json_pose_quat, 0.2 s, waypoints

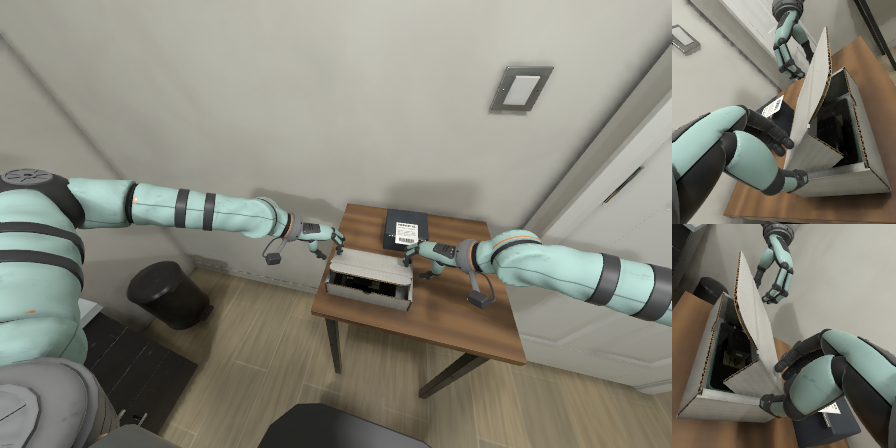R 481 -52 901, 6 24 -97, 47 85 24, 28, tips 13 19 104, 18 60 105, 4 59 105. L 475 153 900, 8 -24 -97, -51 82 -25, 27, tips 13 -19 105, 18 -58 105, 4 -60 105. Base. Camera 152 25 1352, 67 23 -71, 28 -96 -4
{"right": {"position": [0.481, -0.052, 0.901], "rotation": [0.001, -0.242, -0.962, -0.127], "gripper": 0.028, "thumb": [0.013, 0.019, 0.104], "index": [0.018, 0.060, 0.105], "middle": [0.004, 0.059, 0.105]}, "left": {"position": [0.475, 0.153, 0.900], "rotation": [0.007, -0.267, 0.955, -0.129], "gripper": 0.027, "thumb": [0.013, -0.019, 0.105], "index": [0.018, -0.058, 0.105], "middle": [0.004, -0.060, 0.105]}, "base": [0.000, 0.000, 0.000]}

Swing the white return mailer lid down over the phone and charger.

{"right": {"position": [0.494, -0.052, 0.916], "rotation": [0.022, -0.275, -0.953, -0.122], "thumb": [0.013, 0.019, 0.105], "index": [0.018, 0.059, 0.106], "middle": [0.003, 0.059, 0.105]}, "left": {"position": [0.488, 0.154, 0.915], "rotation": [-0.013, -0.299, 0.946, -0.124], "gripper": 0.028, "index": [0.018, -0.060, 0.105]}, "base": [0.000, 0.000, 0.001]}
